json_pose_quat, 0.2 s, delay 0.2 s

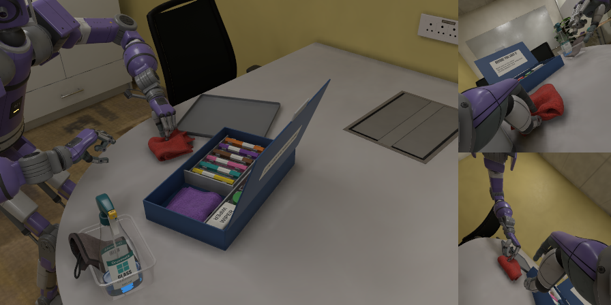R 421 -89 118, 37 62 -69, 14 69 71, 25, tips 15 19 124, 15 75 125, 7 43 75, -10 40 66. L 475 156 20, 23 -33 -91, -75 54 -39, 0, tips 17 -37 123, 16 -57 124, 7 -44 66, -10 -41 59. Base. Camera 1138 -1020 847, -29 78 -56, 95 32 -4
{"right": {"position": [0.421, -0.089, 0.118], "rotation": [0.150, 0.137, 0.908, 0.366], "gripper": 0.025, "thumb": [0.015, 0.019, 0.124], "index": [0.015, 0.075, 0.125], "middle": [0.007, 0.043, 0.075], "ring": [-0.010, 0.040, 0.066]}, "left": {"position": [0.475, 0.156, 0.020], "rotation": [0.029, -0.434, 0.877, -0.205], "gripper": 0.000, "thumb": [0.017, -0.037, 0.123], "index": [0.016, -0.057, 0.124], "middle": [0.007, -0.044, 0.066], "ring": [-0.010, -0.041, 0.059]}, "base": [0.000, 0.000, 0.000]}

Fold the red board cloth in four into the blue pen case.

{"right": {"position": [0.421, -0.089, 0.119], "index": [0.015, 0.074, 0.125]}, "left": {"position": [0.476, 0.155, 0.021], "rotation": [0.029, -0.435, 0.877, -0.205], "thumb": [0.017, -0.052, 0.118], "index": [0.018, -0.043, 0.119], "middle": [0.007, -0.045, 0.062], "ring": [-0.011, -0.042, 0.056]}}
